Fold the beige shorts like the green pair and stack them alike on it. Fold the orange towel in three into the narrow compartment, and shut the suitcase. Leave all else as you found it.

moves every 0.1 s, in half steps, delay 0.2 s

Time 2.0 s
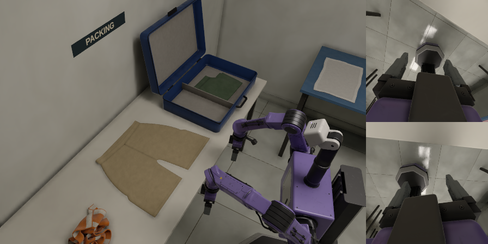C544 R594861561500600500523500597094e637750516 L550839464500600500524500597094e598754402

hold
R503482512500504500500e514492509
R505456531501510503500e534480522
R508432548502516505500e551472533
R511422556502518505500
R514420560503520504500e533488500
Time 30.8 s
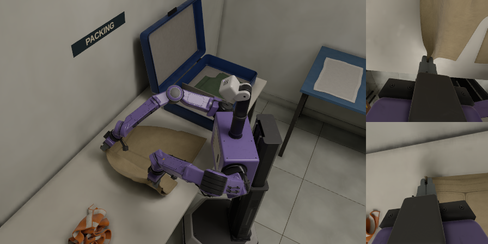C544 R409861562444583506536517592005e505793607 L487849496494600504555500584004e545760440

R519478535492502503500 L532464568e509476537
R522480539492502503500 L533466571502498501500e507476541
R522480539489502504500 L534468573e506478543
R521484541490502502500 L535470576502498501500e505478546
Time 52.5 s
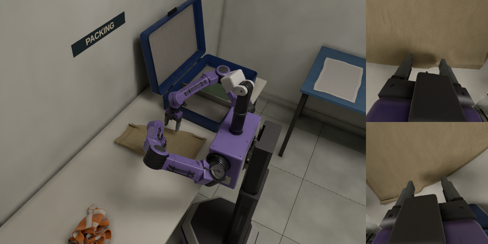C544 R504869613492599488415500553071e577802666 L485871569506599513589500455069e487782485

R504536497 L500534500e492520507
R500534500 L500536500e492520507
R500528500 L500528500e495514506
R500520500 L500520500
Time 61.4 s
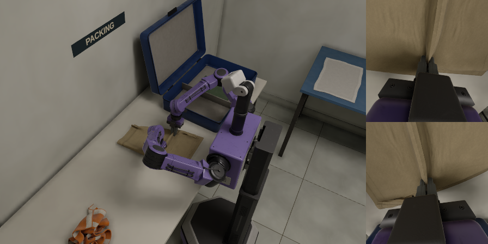C544 R507880611493599488410500544007e576807666 L486880569506599512590500455008e485786489

R503446499e508482502 L502444501e508482484
R503438499 L501436498e509478480
R500432500 L500432500
R497430501 L500430500
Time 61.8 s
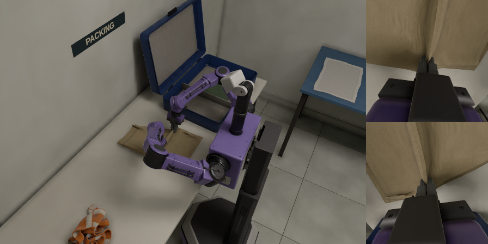C544 R507871611493599488410500544007e577803667 L486870569506599512590500455008e487782486

R500428500 L500430500
R500428500 L500428500
R501428498e506476496 L500428500
R500430500e506478496 L500430500
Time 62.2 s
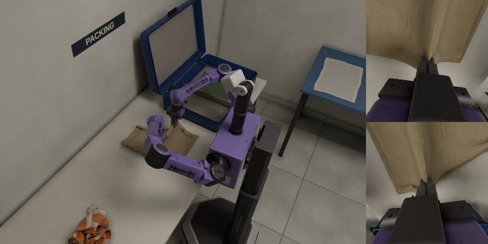C544 R507858611493599488410499544007e579797666 L485858569506599512590500455008e490777483

R500430500 L500430500
R499430502 L500430500
R500430500 L501428498e514482489
R503428499 L501430498
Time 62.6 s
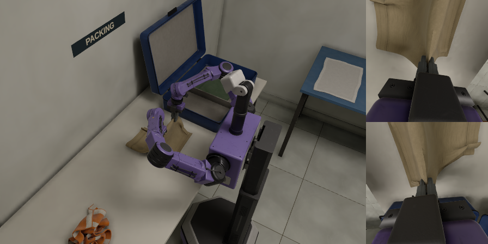C544 R506846611493599488410500544007e580793665 L485846569506599512589500455008e493773481

R501428498 L500430500
R500428500 L500430500
R500430500 L502428501
R502434501 L502432501
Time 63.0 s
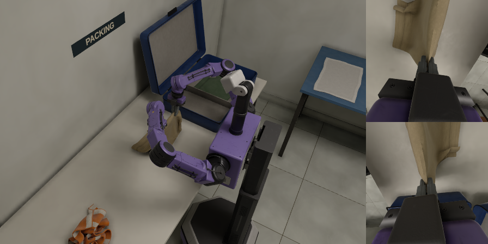C544 R507835611493599488410500544007e580788664 L485836569506599512590500455008e495770480

R502452501e501486494 L501452498
Re499496497
R500494500
hold
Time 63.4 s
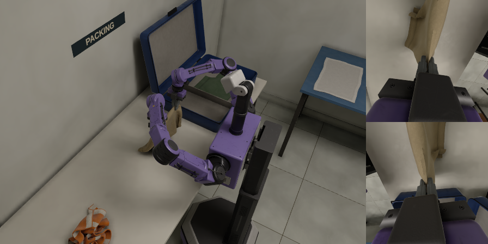C544 R507825611493599488410499544007e581783661 L486825569506599512589500455008e498766480

L500500500
hold
hold
hold
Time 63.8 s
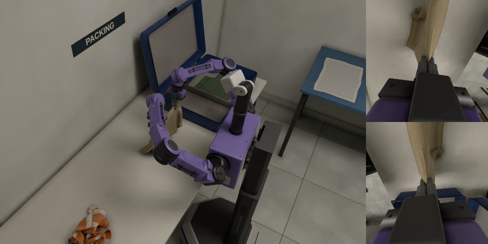C544 R507825611494599488410500544007e581783661 L485825569506599512589500455008e498766480

hold
hold
hold
hold
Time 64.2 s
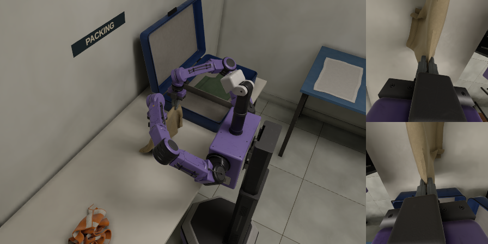C544 R507825611494599488410500544007e581783661 L485825569506599512589500455008e498766480

hold
hold
hold
hold
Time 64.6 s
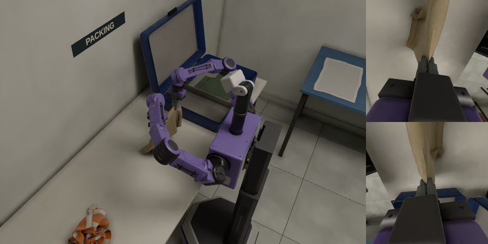C544 R507825611494599488410500544007e581783661 L486825569506599512589500455008e498766480

hold
hold
hold
hold
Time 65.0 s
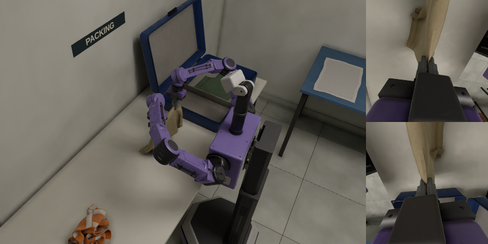C544 R507825611494599488410500544007e581783661 L486825569506599512589500455008e498766480

hold
hold
hold
hold
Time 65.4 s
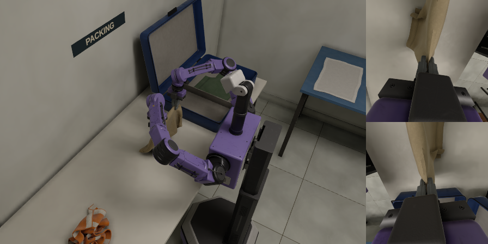C544 R507825611494599488410500544007e581783661 L486825569506599512589500455008e498766480

hold
hold
hold
hold
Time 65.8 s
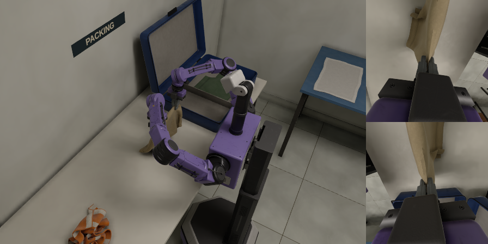C544 R507825611494599488410500544007e581783661 L486825569506599512589500455008e498766480

hold
hold
hold
R500496500 L500494500
R500486500e500486500 L500486500e496490498
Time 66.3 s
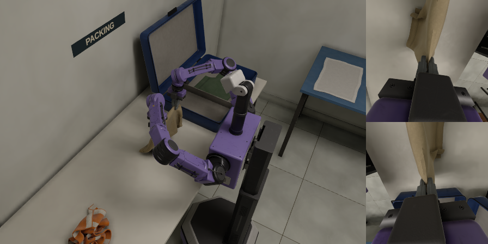C544 R507825611494599488410500544007e581783661 L486825569506599512589500455008e498766480

R500472500e500472500 L500472500e496476498
R500456500e500456500 L500458500e497460496
R503446499e501448498 L501444498e501450498
R503436499e501442498 L501436498e504444497
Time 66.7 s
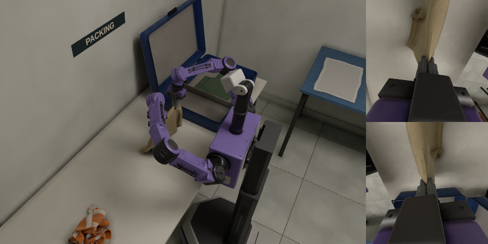C544 R506823611494599488410500544007e581781661 L485823569506599512589500455008e498765480

R502436501e501442498 L501434498e503442499
R500440500e500444500 L500440500e503444499
R500446500e500446500 L500446500e500446500
R500446500e500446500 L500448500e500448500
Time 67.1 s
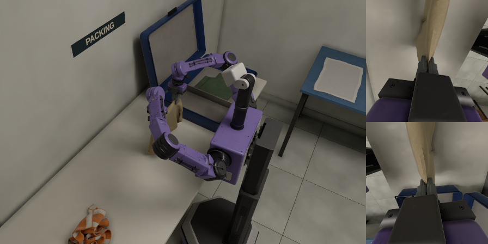C544 R507812611494599488410500544007e581770661 L485812569506599512589500455008e498753480

R500446500e500446500 L500446500e501448498
R500448500e500448500 L500448500e501448498
R501450498e500448500 L501448498e501448498
R502450501e500448500 L501450498e501448498
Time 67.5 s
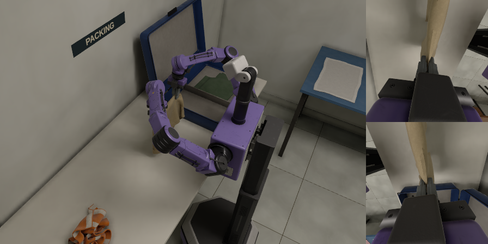C544 R507803611494599488410500544007e581763661 L485804569506599512589500455008e498747480

R502446501e500448500 L503446499e501448498
R502446501e502448501 L500448500e500448500
R500446500e500448500 L502446501e500448500
R500448500e500448500 L500448500e500448500
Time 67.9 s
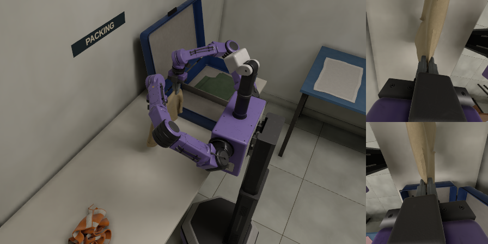C544 R507794611494599488410500544007e581752661 L485794569506599512589500455008e498735480

R500448500e500448500 L500448500e501448498
R500454500e499452502 L500454500e499450497
R501464498e501458503 L500464500e496456498
L501478498e496472498
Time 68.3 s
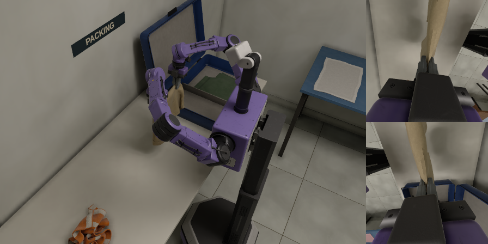C544 R507786611494599488410500544007e581745661 L485786569506599512589500455008e498729480

R502492501
hold
L500498500
hold
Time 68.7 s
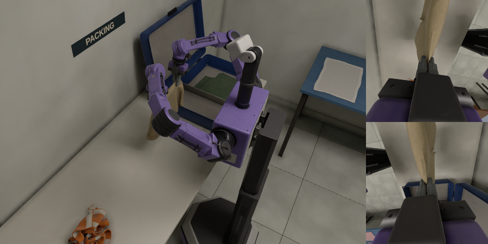C544 R507781611494599488410500544007e581740661 L485781569506599512589500455008e498723480

hold
hold
hold
hold
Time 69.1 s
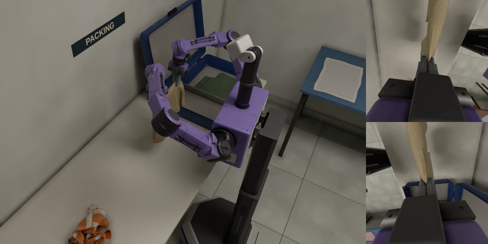C544 R507781611494599488410500544007e581740661 L485781569506599512589500455008e498723480

hold
hold
R501498498
hold
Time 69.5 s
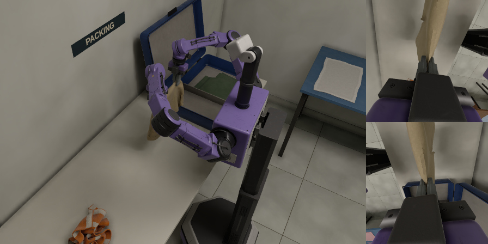C544 R507781611494599488410500544007e581740661 L485781569506599512589500455008e498723480

hold
hold
hold
hold
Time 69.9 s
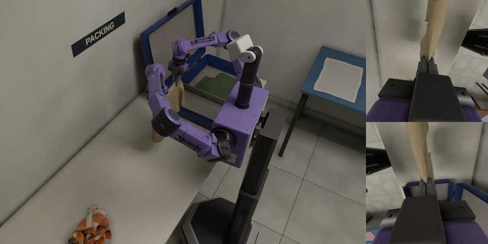C544 R507781611494599488410500544007e581739661 L485781569506599512589500455008e498723480

hold
hold
hold
hold
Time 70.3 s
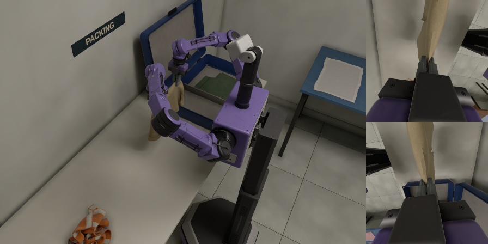C544 R507781611494599488410500544007e581739661 L485781569506599512589500455008e498723480

hold
hold
hold
hold
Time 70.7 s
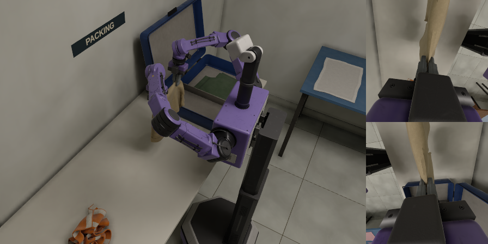C544 R507781611494599488410500544007e581739661 L485781569506599512589500455008e498723480

hold
hold
hold
hold
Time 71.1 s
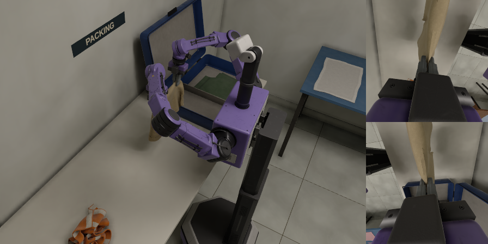C544 R507781611494599488410500544007e581739661 L485781569506599512589500455008e498723480

hold
hold
hold
hold
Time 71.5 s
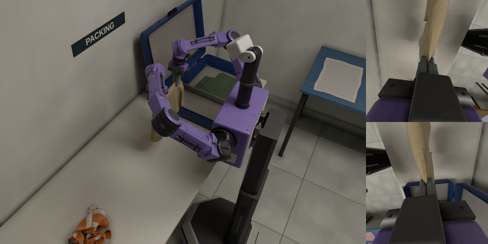C544 R507781611494599488410500544007e581739661 L485781569506599512589500455008e498723480

hold
hold
hold
hold
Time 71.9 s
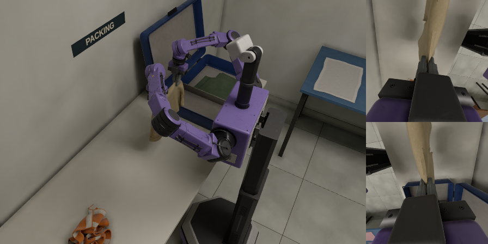C544 R507781611494599488410500544007e581739661 L485781569506599512589500455008e498723480

hold
hold
hold
hold
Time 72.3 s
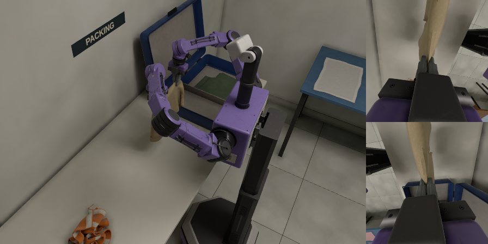C544 R507781611494599488410500544007e581739661 L485781569506599512589500455008e498723480

hold
hold
hold
hold
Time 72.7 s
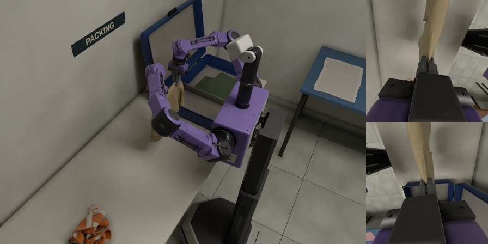C544 R507781611494599488410500544007e581739661 L485781569506599512589500455008e498723480

hold
B500500499
B499500494
B497500487
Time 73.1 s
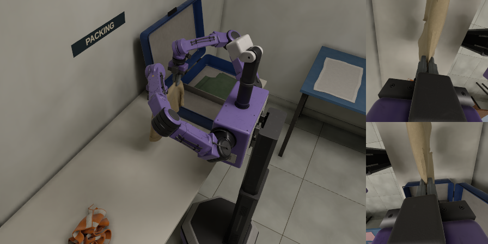C544 R507781611494599488410500544007e581739661 L485781569506599512589500455008e498723480

B496500478
R504498502 B494500471
L504498502 B493500464
R503498504 L504498502500502500500 B491500457
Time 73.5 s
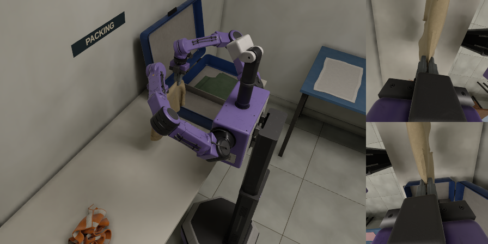C544 R509781613493599488412500547007e585739661 L487781572507599512588500453008e497723483

R504498502500502500500 B491500451
L502498501 B489501445
B488501439
B487501434
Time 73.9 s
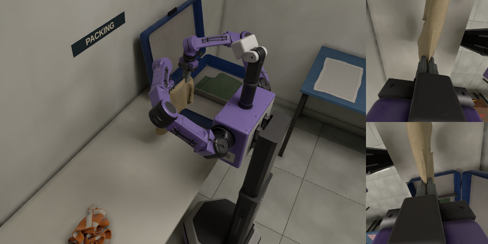C544 R522781621492599489418500557007e603739660 L495781583508599511582500442008e494723493

B486501429
B485501425
R503498499 B484501420
L503498499 B483501417
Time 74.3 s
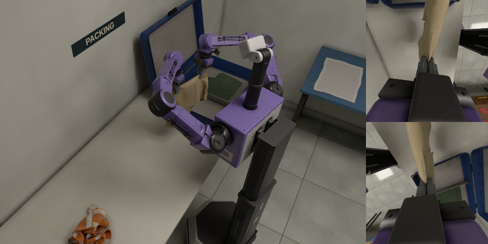C544 R543781630490599490430500571007e629739654 L509781598510599509570500429008e492723509

B483501414
B482501411
B482502409
B482502408
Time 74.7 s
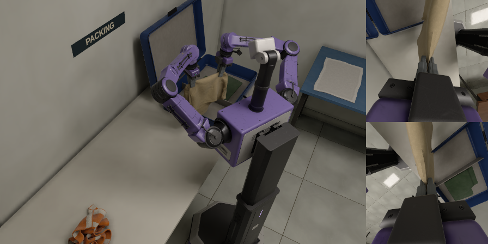C544 R571781636488599493447500585007e661739640 L531781612512599507552500414008e495723530

B482502408
B482502409
B482502409
B482502411
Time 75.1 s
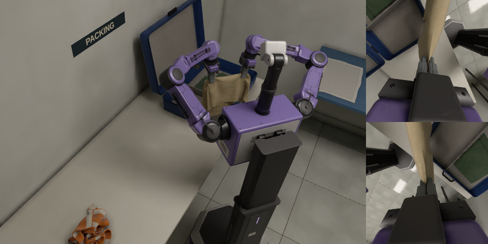C544 R604781635487599496471500596007e691739615 L559781622513599504528500404008e502723552

B482502413
B483502416
B484502419
B485501423
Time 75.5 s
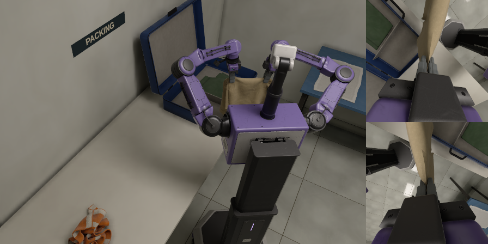C544 R638781624486599500499500600007e718739577 L591781624514599500500500400008e519723574

B485501427
B486501430
B487501434
B489501441
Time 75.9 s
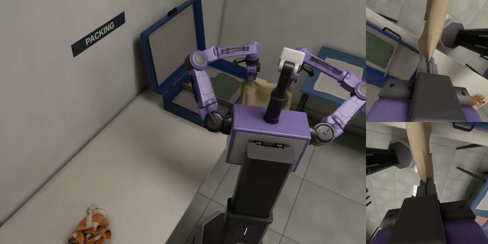C544 R658781611486599503518500598007e727739554 L612781620513599497482500402008e530723583

B490501448
R496500503 L497500501 B491501454
R496500503 L495500502 B492501460
B494501467
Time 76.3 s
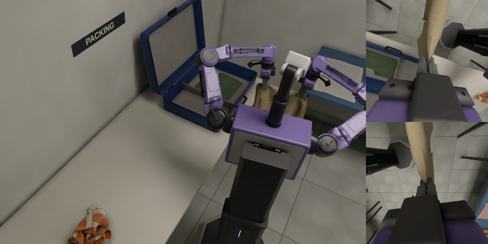C544 R674781597487599505534500594007e732739529 L630781613513599495465500406008e543723591

B495501474
B496501481
B498501488
R497498501 L497498501 B501501495
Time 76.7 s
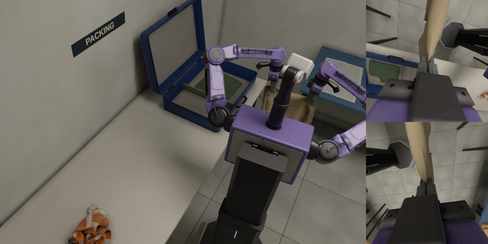C544 R682781588488599506543500590007e733739515 L640781608512599494456500410008e551723595

B507501499
B517501500
B529501498
B540500495
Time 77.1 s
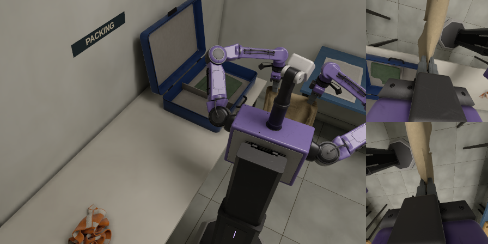C544 R683781587488599507545499590007e734739515 L641781608512599494455500411008e553723597

B549500493
R506504507 B558500494
B564500495
B569499495
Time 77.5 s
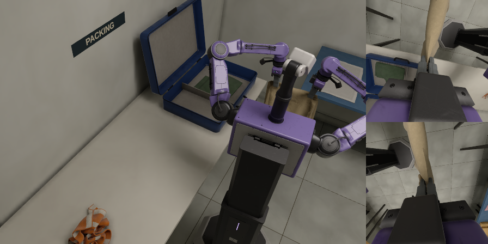C544 R690781603488599506544500590007e742739532 L648781624512599494455500411008e560723614

B572499496
B573499497
B572499498
B570499498
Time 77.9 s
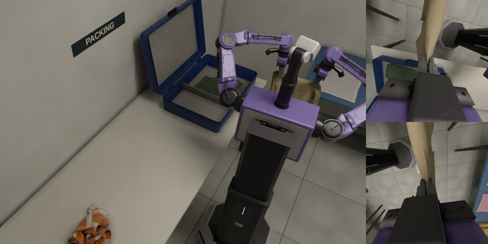C544 R700781625488599506545500589007e751739551 L659781646512599494455500411008e570723634

B565499499
L497498496 B559499500
B551499500
B542499501
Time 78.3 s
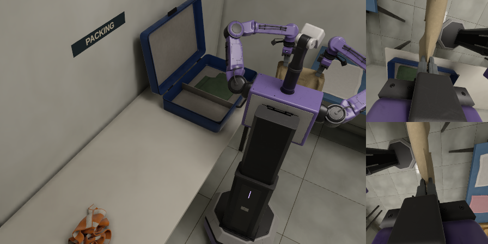C544 R714781653488599506545500589007e765739581 L673781675512599493454500411008e584723665

B531499502
B520499502
hold
B503499506
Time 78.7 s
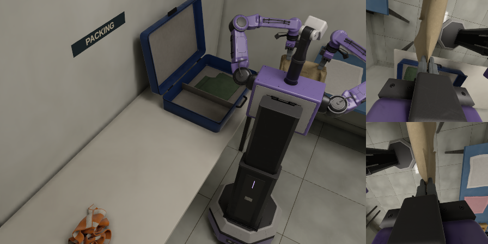C544 R721782668488599506545500589007e771739593 L680782689512599493454499411008e590723677

B504499514
B508499523
B512500533
B515500542
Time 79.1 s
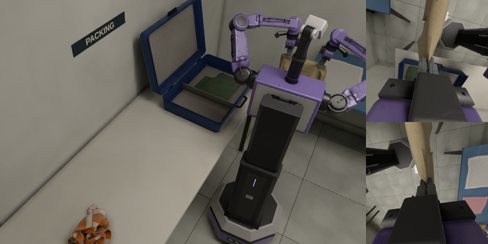C544 R720781670488599507543499590007e771739599 L678781690512599494456500410008e588723677

L497502505 B519500550
L495498502501498498500 B521500557
R496498498500498500500 B524501566
B526501574
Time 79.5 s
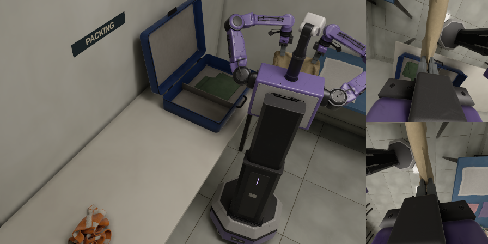C544 R713781682487599505534500594007e771739614 L669781699513599495465500406008e582723676

L497500501 B529502579
R496500503 B531502583
B532502588
B533502590
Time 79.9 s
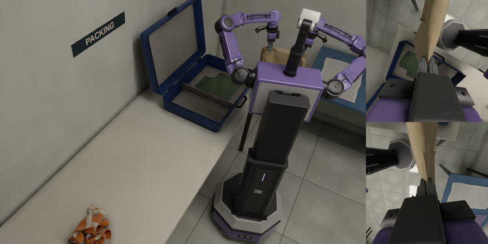C544 R693781705486599502513500599007e763739656 L647781712514599499487501401008e564723670

L497498496 B534503593
B534503594
B534503594
B533503590
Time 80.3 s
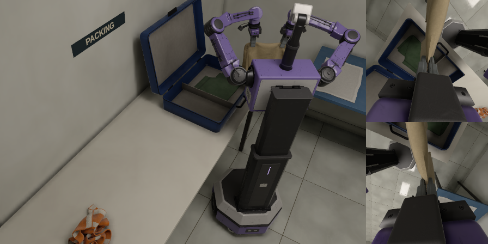C544 R670781723486599499492500600007e751739686 L623781720514599502508501400008e553723663

B533503588
B531503584
B530503579
B527503573
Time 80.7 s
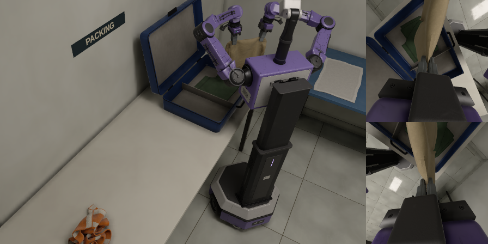C544 R638781737487599495467500595007e726739721 L594781723513599505532500405008e539723650

R501498498 B525502566
B522502558
B520502550
B517501542
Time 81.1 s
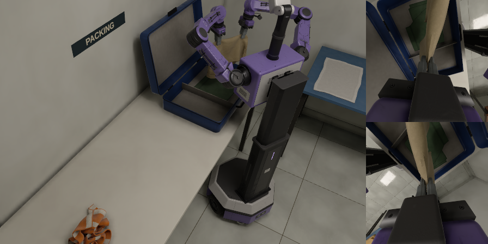C544 R606781743488599493447500585007e693739749 L566781718512599508553500415008e530723634

L503498499 B513501533
R504498500 B509501524
L504498500 B506501516
hold
